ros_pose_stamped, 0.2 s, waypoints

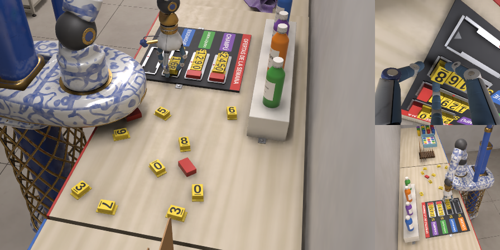R 253 264 46, 0 -1 -100, 1 100 -1, 47, tips 0 -39 147, 25 11 149, -26 11 149. Base. Camera 601 -959 945, -17 71 -68, 97 22 0
pose: {position: {x: 0.2527, y: 0.2645, z: 0.0460}, orientation: {x: -0.004, y: -1.000, z: 0.005, w: 0.002}}
gripper: {position: 0.0471}
thumb: {thumb_x: 0.0000, thumb_y: -0.0389, thumb_z: 0.1467}
index: {index_x: 0.0255, index_y: 0.0110, index_z: 0.1491}
middle: {middle_x: -0.0257, middle_y: 0.0113, middle_z: 0.1491}
base: {forward: 0.0000, left: 0.0000, turn_left: 0.000}

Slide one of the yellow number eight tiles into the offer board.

pose: {position: {x: 0.2528, y: 0.2642, z: 0.0373}, orientation: {x: -0.004, y: -1.000, z: 0.005, w: 0.002}}
gripper: {position: 0.0327}
thumb: {thumb_x: 0.0000, thumb_y: -0.0386, thumb_z: 0.1466}
index: {index_x: 0.0136, index_y: 0.0096, index_z: 0.1460}
middle: {middle_x: -0.0139, middle_y: 0.0098, middle_z: 0.1460}
